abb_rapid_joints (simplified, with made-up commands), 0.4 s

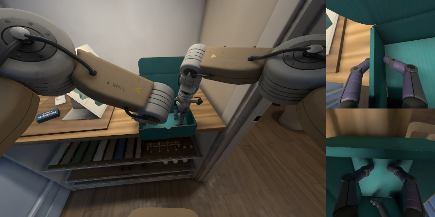R joints 115 -5 -118 58 -66 35 -30, 493 -58 19, 2 15 -99, -99 -12 -4, 30, tips 0 -24 146, 0 23 146. L joints 122 -14 -122 93 -78 -7 -75, 496 114 26, 60 30 -75, 13 -95 -28, 4, tips 0 13 142, 0 -7 144. Torso joints 356. Base. Head 1 40. Camera 123 3 413, 76 1 -65, 2 -100 0
T_ROB_R: MoveAbsJ [114.9,-4.7,-117.6,57.7,-66.2,35.3,-30.2], v10, fine, tool0;
T_ROB_R: g_MoveTo 29.7;
T_ROB_R: Set_thumb [0.0,-23.7,146.1];
T_ROB_R: Set_index [0.0,22.5,145.8];
T_ROB_L: MoveAbsJ [122.0,-13.6,-121.8,92.9,-78.1,-6.9,-74.9], v10, fine, tool0;
T_ROB_L: g_MoveTo 3.9;
T_ROB_L: Set_thumb [0.0,13.5,141.9];
T_ROB_L: Set_index [0.0,-7.0,144.1];
Set_torso [355.7];
Set_base [0.0,0.0,0.0];
Set_head [0.9,40.2];

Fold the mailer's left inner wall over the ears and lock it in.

T_ROB_R: MoveAbsJ [113.6,-3.8,-116.9,59.7,-65.3,32.6,-29.2], v20, fine, tool0;
T_ROB_R: g_MoveTo 54.8;
T_ROB_R: Set_index [0.0,47.7,150.8];
T_ROB_L: MoveAbsJ [122.8,-12.7,-121.2,94.1,-77.9,-6.7,-74.7], v20, fine, tool0;
T_ROB_L: g_MoveTo 0.0;
T_ROB_L: Set_thumb [0.0,4.5,137.9];
T_ROB_L: Set_index [0.0,20.6,127.0];
Set_base [-0.1,-0.2,0.0];
Set_head [0.8,40.3];
